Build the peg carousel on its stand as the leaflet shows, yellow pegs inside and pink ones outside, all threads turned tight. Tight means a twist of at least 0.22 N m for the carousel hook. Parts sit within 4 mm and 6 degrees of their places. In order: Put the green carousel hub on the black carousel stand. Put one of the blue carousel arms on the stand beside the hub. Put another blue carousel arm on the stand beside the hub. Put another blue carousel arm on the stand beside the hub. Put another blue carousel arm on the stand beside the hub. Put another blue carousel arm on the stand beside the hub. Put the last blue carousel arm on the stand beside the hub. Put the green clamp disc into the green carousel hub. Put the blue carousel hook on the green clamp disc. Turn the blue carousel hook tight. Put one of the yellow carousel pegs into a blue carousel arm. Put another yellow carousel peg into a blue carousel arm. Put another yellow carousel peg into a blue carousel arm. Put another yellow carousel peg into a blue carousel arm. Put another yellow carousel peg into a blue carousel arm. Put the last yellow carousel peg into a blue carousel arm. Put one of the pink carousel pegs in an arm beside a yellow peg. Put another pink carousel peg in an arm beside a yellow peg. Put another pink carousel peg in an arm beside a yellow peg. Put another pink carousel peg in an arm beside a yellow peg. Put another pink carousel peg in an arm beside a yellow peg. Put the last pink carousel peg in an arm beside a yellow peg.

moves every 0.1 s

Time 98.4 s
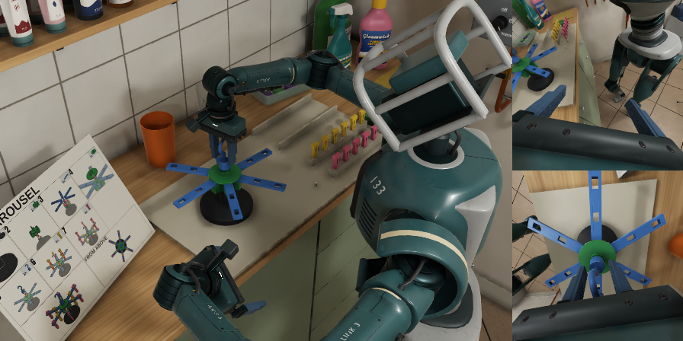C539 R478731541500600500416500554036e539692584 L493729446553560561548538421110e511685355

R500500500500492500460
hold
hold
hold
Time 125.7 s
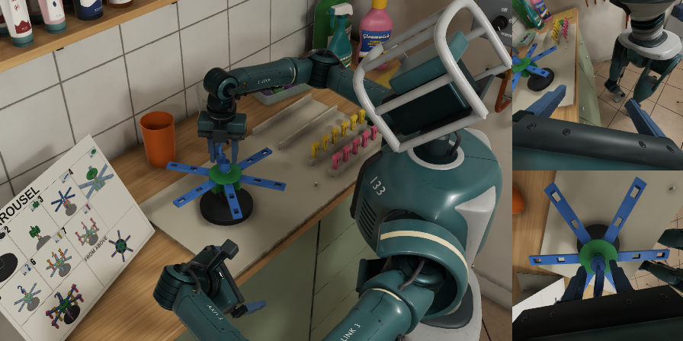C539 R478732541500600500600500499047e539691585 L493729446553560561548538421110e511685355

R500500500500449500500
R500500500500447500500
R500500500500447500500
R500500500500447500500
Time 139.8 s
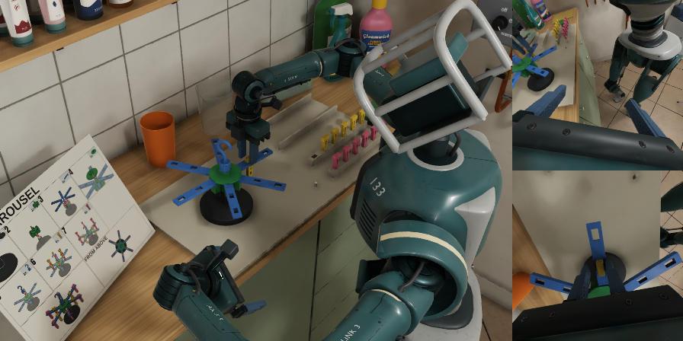C539 R492742556498600500573501432029e558690596 L493729446553560561548538421110e511686355

R500490501
R503479503
R514476511
R528480520
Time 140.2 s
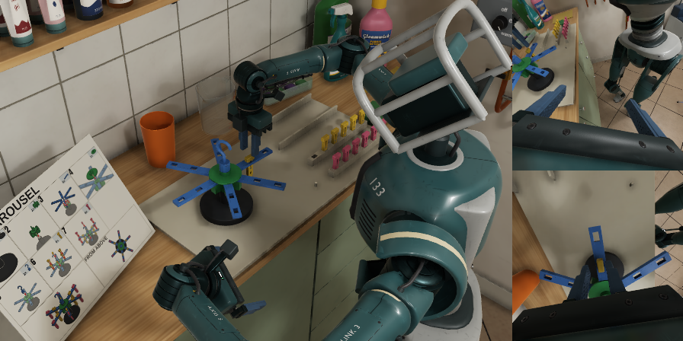C539 R495735558498600500573501432029e561688597 L493729446553560561548538421110e511686355

R537488528500499500500
R542497532500499499500
R544502533
R544505532
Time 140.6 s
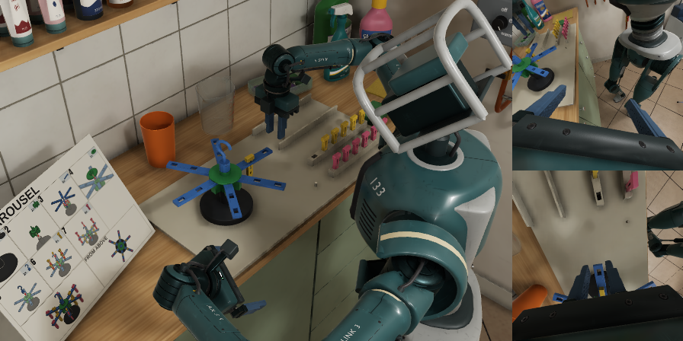C539 R513733572498600500574501433029e583689602 L493729446553560561548538421110e511686355

R543508532500500499500
R542512532
R542516532
R541519530
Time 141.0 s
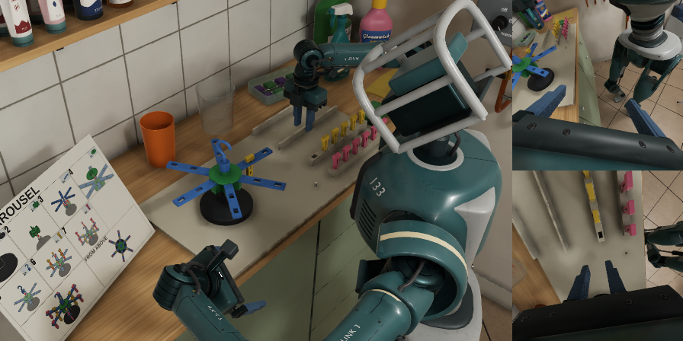C539 R532738587499600500574501433029e606693600 L493729446553560561548538421110e511686355

R538522528500499499500
R534523525e535505487 Le500499500
R522522517e522504490
R511519509e509501495
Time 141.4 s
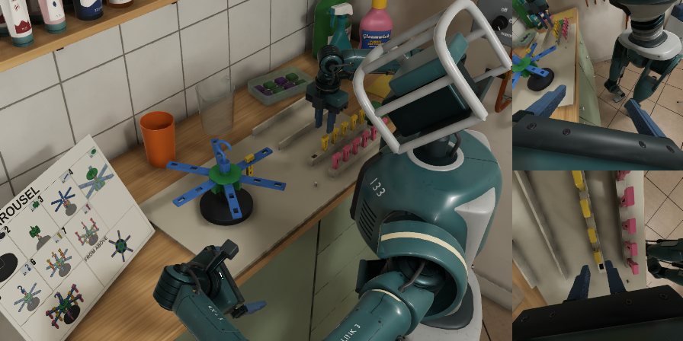C539 R546748597499600500575500433029e622694595 L493729446553560561548538421110e511685355

R504511504e503501498
R501503501
hold
hold
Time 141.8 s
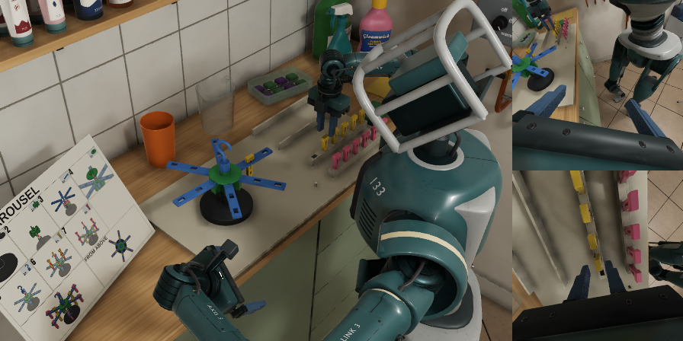C539 R547751598500600500574500433029e623695594 L493729446553560561548538421110e511685355

R500500500
hold
R499503499
R498509498500501500500
R498513498
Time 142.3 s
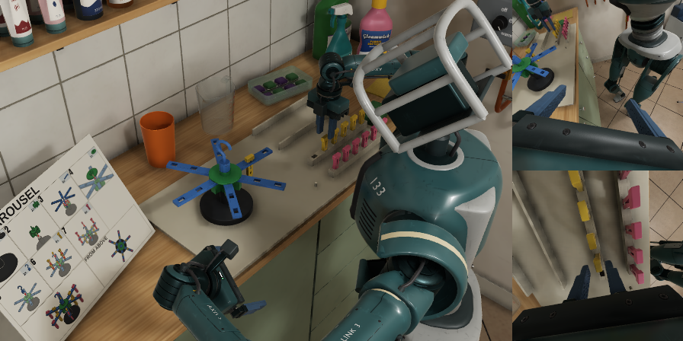C539 R546753598500600500574500433029e622695594 L493729446553560561548538421110e511685355

R499514499
R500510500
R500504500
hold
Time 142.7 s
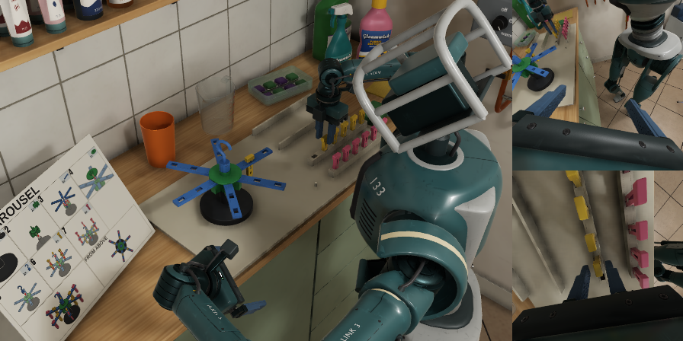C539 R546757597500600500574500433029e622694594 L493729446553560561548538421110e511685355

hold
R501500500500500500471
hold
R500500500
hold
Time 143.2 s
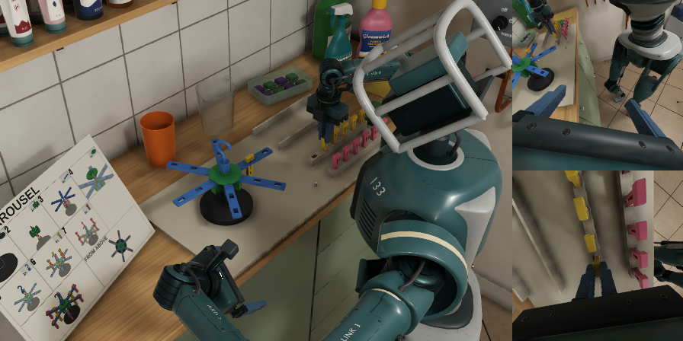C539 R546757597499600500574500433011e622694594 L493729446553560561548538421110e511685355

hold
hold
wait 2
R500489500
R498477498500499500500
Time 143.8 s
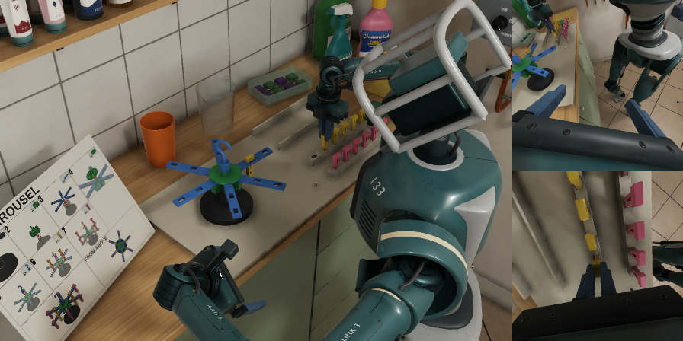C539 R546753597499600500574500433011e622694594 L493729446553560561548538421110e511685355

R492469489500491500500
R485467480500481499500
R478471472500473499500
R474475466500468500500
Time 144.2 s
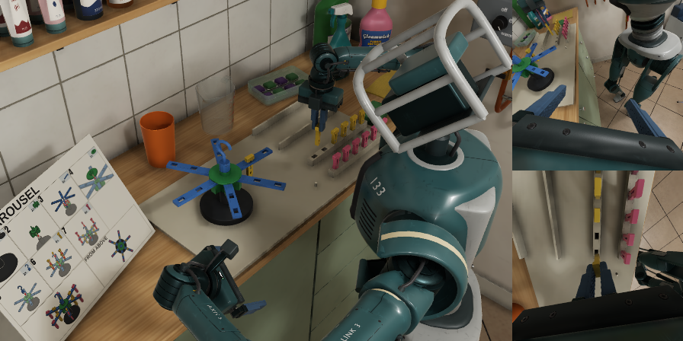C539 R539740587500600500592500460011e615693597 L493729446553560561548538421110e511685355

R473477464500467500500
R473477464499466500500
R473477464499466500500
R473478465500466500500
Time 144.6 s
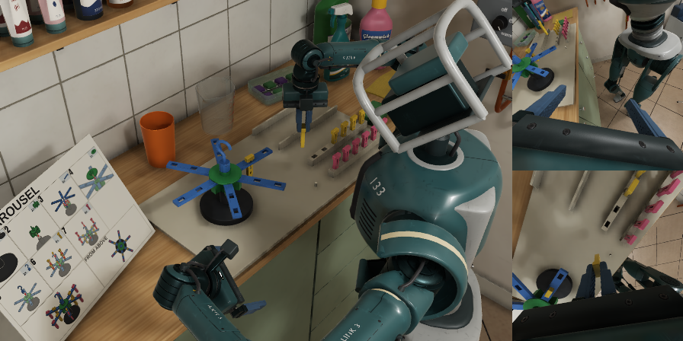C539 R527730571500600500599500511011e597691602 L493729446553560561548538421110e511685355

R473482465500467500500e454489501
R473485464499467500500e454488498
R473489464499466501500e455487494
R473494464500466501500
